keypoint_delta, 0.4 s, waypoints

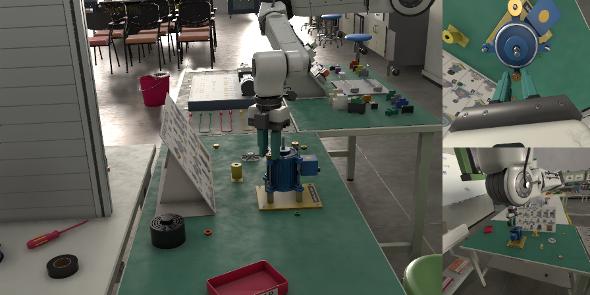R 101 480 1205, 0 100 0, 82 0 -58, 25. Base. Camera 1369, -2 36 93, 100 5 0

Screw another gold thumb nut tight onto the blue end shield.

R500500501494499459507500538
